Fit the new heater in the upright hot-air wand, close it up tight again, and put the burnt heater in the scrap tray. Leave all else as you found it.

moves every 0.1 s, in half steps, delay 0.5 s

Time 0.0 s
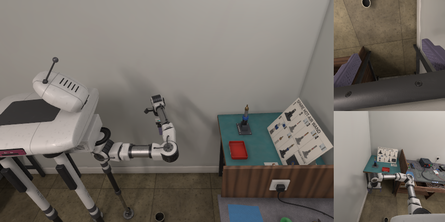C537 R466750532500600500499500600110e484712446

hold
R500496500
R500484500e500484500
R500468500e500468500
R500454500e500458500
R500456500e501462501
R500456500e500460503
R500454500e500454500
R500454500e500452500
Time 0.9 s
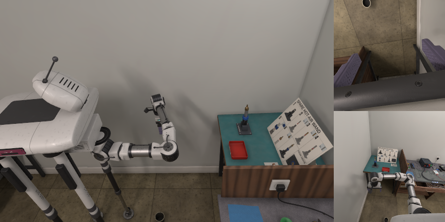C537 R466746532500600500499500600110e484709446

R500458500e500454500
R500456500e500454500
R500454500e500454500
R500460500e500458500
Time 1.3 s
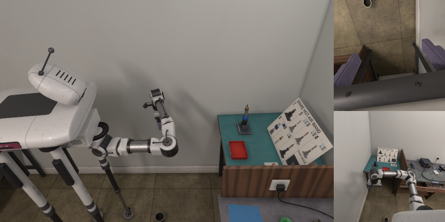C537 R466736532500600500499500600110e484699447

R500476500e500468500
R500492500
hold
hold
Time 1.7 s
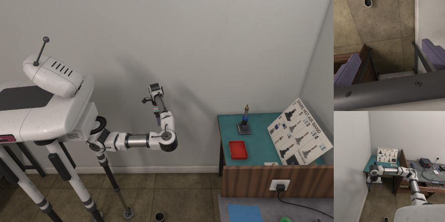C537 R466727532500600500499500600110e484689446

hold
hold
hold
B501497502
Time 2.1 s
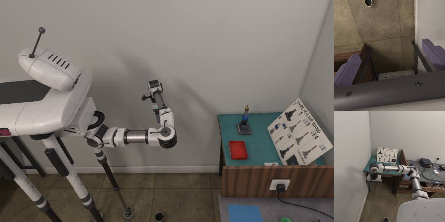C537 R466724532500600500499500600110e484686446

B503493505
B506489509
B508485513
B510481516
B512477519
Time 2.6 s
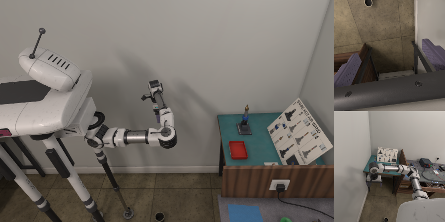C537 R466724532500600500499500600110e484686446

B514474521
B516471524
B518468527
B520465530
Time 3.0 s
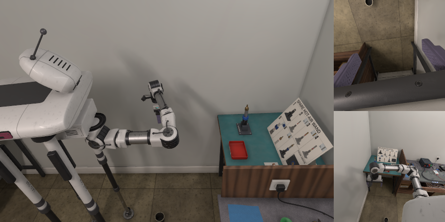C537 R467724531500600500496500600110e488686445

B521462531
B521460533
B522459534
B524458536
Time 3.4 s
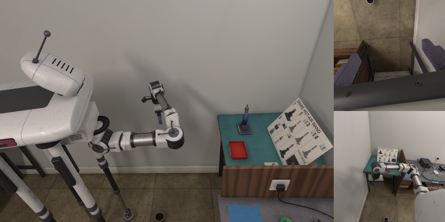C537 R468724528500600500489500599110e495685444

B525457537
B525456537
B524455537
B524456537
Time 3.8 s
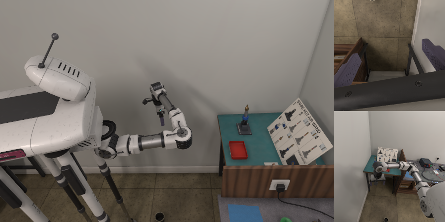C537 R470724525500600500480500598110e502685443

B524457536
B524457535
B523458535
B522460534
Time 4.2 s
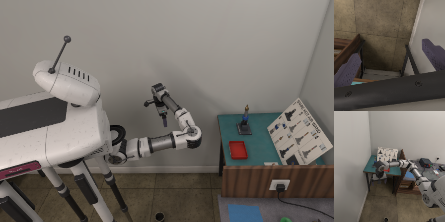C537 R473724521500600500470500595110e514685444

B520463531
B519465529
B518468527
B516471525
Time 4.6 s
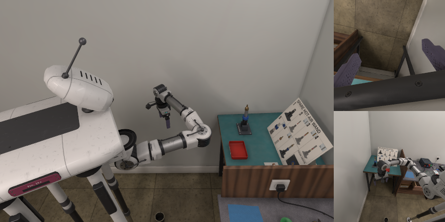C537 R476724517500600500460500592110e525685445

B514474522
B512477519
B510481516
B508485512
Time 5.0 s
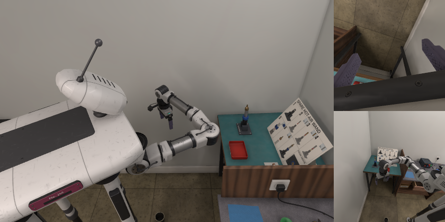C537 R479724514500600500451500587110e536685447

B506489509
B504493506
B502497503
B507496506
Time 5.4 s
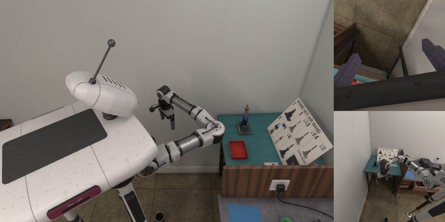C537 R481724513500600500446500584110e541685449

B519490515
B534483526
B545478534
B551475540
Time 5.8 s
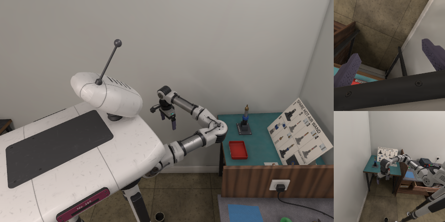C537 R482724512500600500444500583110e544686450

B553474541
B550476539
B543480533
B532485525
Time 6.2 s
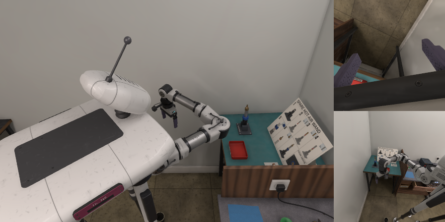C537 R486724518500600500439500579110e552685461

B518491515
hold
hold
hold
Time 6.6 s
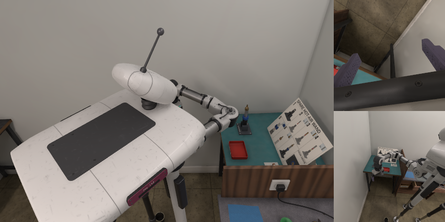C537 R492724528500600500431500572110e563685476

hold
hold
hold
hold
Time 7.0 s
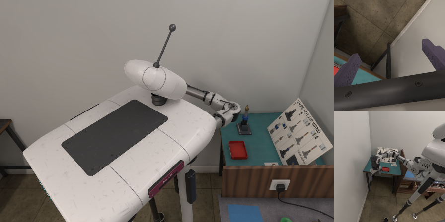C537 R493724532500600500428500570110e567686484

hold
R500502500
R499502501500500503500
R496504502502500504500
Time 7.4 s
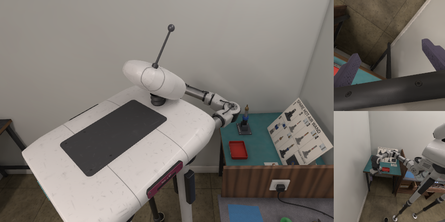C537 R493724532500600500428500570110e567686484

R494506503502500507500e507502493
R493510502503498508500e508504489
R493510504504498510500e508510489
R490510504505500513500e512514484
R489512506505500515500e510512484
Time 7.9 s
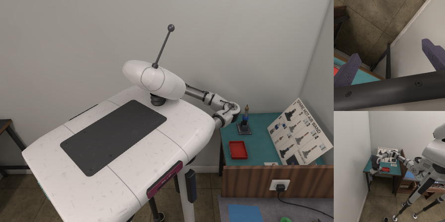C537 R493724532499600500428499570110e567686484

R487514507506498517500e512512481
R485514507507498518500e515516478
R483512506509500520500e512520479
R483508509510500521500e514520474
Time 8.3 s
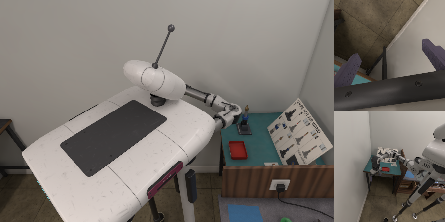C537 R492726533492600503428493569110e569687482

R482508510512498522500e518516470
R480508512512498525500e515524470
R480504512515500528500e516524466
R481498515518502528500e518524461
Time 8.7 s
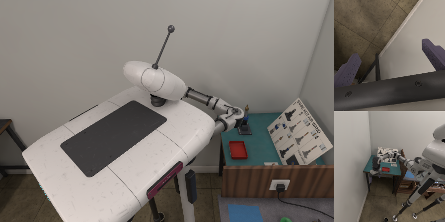C537 R488729535478597508429479568110e572691477

R481494515519502529500e515528461
R479488516520500531500e515530459
R482486516523502531500e515530456
R486478517525504532500e513528454
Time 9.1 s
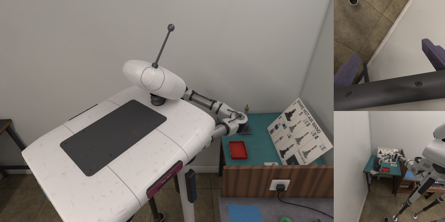C537 R484730537461590516435460564110e575695471

R489470517528504535500e510532452
R493462519530506535500e509536447
R496454518533508535500e506536448
R503446517537510533500e503534448
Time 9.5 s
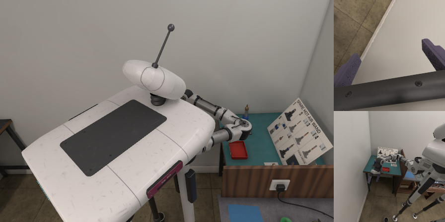C537 R480729540444579527445441558110e578700465

R512438517542512532500e502534446
R520430517547512529500e499538446
R527420515554514522500e498534451
R534412511564516514500e496528455
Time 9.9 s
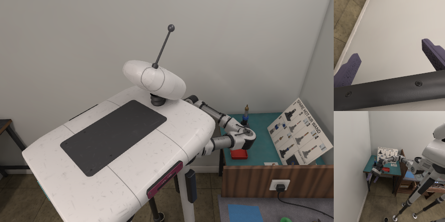C537 R478722544429555544464418545110e580706455

R537402505576518501500e498518462
R540394496590520487500e497514469
R500498500500500500500
R500496500503500500500
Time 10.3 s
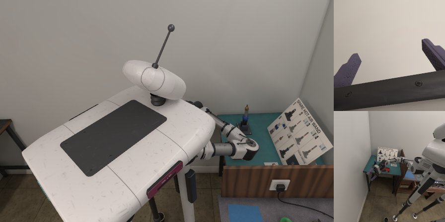C537 R481708547425521563487402518110e581714444

hold
hold
hold
hold
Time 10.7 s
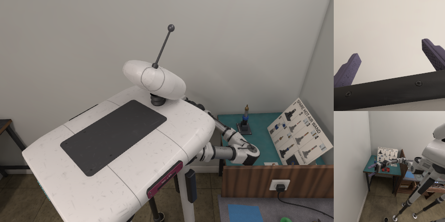C537 R485697548429501570491401492110e581717438

R499496501
R496488504503500503500e500498508
R489476509507498507500e499496518
R482462516510496510500e498496531
R475446520514496514500e494496544
R468434522519494518500e491496553
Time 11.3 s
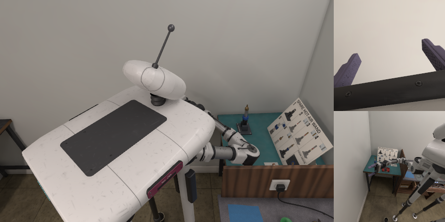C537 R485697549429500570491401491110e581717438

R467420523522494521500e487496563
R464408526525494526500e483496572
R461396523526492531500e475498578
R461388521528492535500e466500584
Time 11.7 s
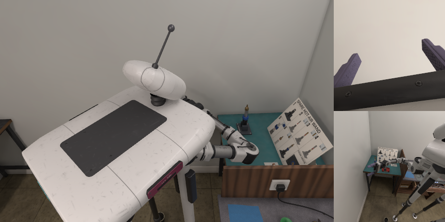C537 R482691551428492569497401485110e580716444

R461380515529492539500e459500589
R466376512528492543500e454494591
R472376509526494548500e444494593
R479378505525494552500e433498593
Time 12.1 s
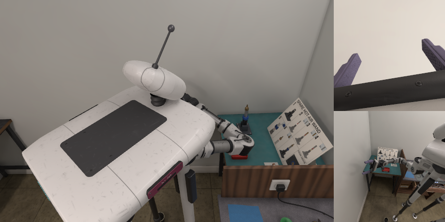C537 R474673556428469562514406470110e576715459

R484384502524494556500e424498591
R490394502520494558500e416494588
R496406502515496559500e411494581
R501420501511496561500e405494576
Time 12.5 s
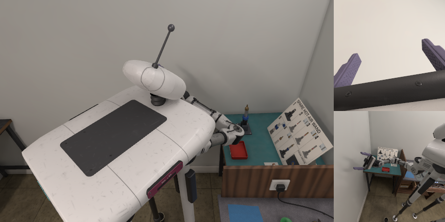C537 R467647559438438548542422454110e567713478

R506434503507496559500e402494567
R507450507503498558500e401496557
R507466510498498557500e401494549
R503482511495498554500e403494540
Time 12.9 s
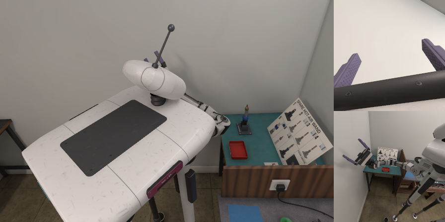C537 R463623560467412534570453447110e550712496

R500496511494498550500e407494533
R497504511491498544500e416496524
R495512511490498540500e421496519
R493516510488500536500e430496513
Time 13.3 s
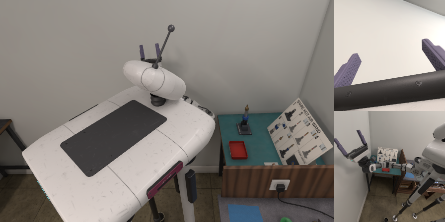C537 R464611561501405530583484447110e534710506

R492518509488500530500e439498508
R492516506489500523500e452494507
R493514504492500517500
R496510504495500511500
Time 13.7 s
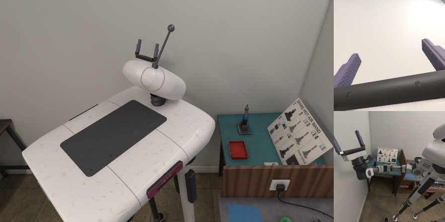C537 R464609563534412534585512448110e515709513

R497506503497500506500
hold
hold
hold
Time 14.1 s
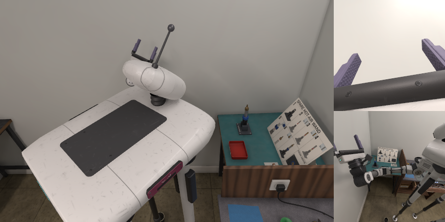C537 R463613565553426542580527447110e501708516

R503498500500500503500
R517490500502502504500
R537476499502508507500
R564462500500514511500e502482504
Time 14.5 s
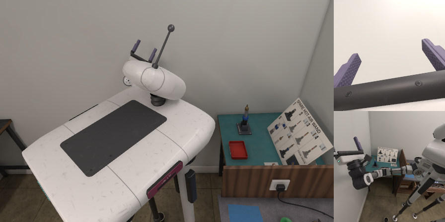C537 R462614565556429543579529446110e499708516

R588450498502518516500e500476506
R610444495502522521500e500474506
R633442492501526525500e500470506
R651444487498528531500e503462506
R665452481495530534500e503458506
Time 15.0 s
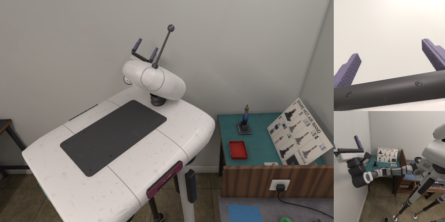C537 R466612565559431541577532445110e499707516

R675464477494530538500e502458504
R682480475492526540500e504458504
R681496474490524543500e503456503
R676512472488522544500e506452503
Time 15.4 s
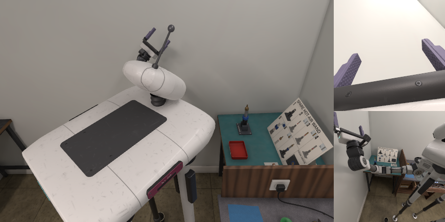C537 R493599564577443528558544432110e499699517

R665530475487518546500e506454500
R652546480485512544500e503460500
R635556486485508541500e504466498
R614562491485506539500e506470497
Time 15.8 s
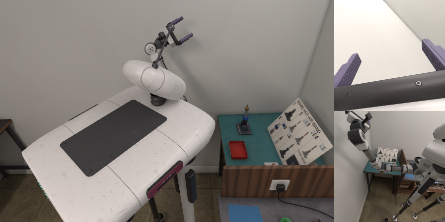C537 R526592560592464515533552421110e500692518

R595564497485502536500e504466498
R575560500487500531500e503474497
R557552502489498526500e501476499
R541544503492498520500e501484499
